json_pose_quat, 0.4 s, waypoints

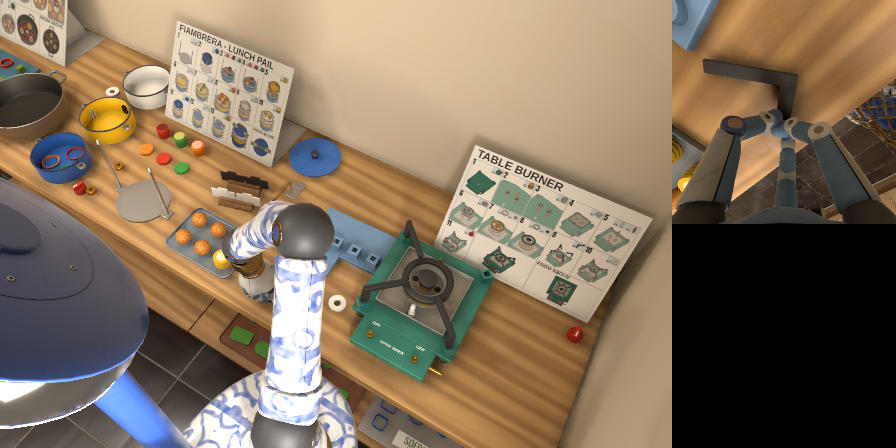R 349 279 885, 14 -9 -99, -96 -27 -11, 2, tips 0 -10 146, -8 -3 136, -2 8 144. Base. Camera -102 -197 2079, 49 31 -81, 54 -84 1
{"arm": {"position": [0.349, 0.279, 0.885], "rotation": [0.007, -0.792, 0.605, -0.082], "gripper": 0.002, "thumb": [0.000, -0.010, 0.146], "index": [-0.008, -0.003, 0.136], "middle": [-0.002, 0.008, 0.144]}, "base": [0.000, 0.000, 0.000]}

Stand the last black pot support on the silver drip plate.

{"arm": {"position": [0.350, 0.279, 0.898], "rotation": [0.010, -0.767, 0.637, -0.083], "gripper": 0.015, "thumb": [0.000, -0.014, 0.146], "index": [0.011, 0.007, 0.146], "middle": [-0.016, 0.009, 0.147]}}
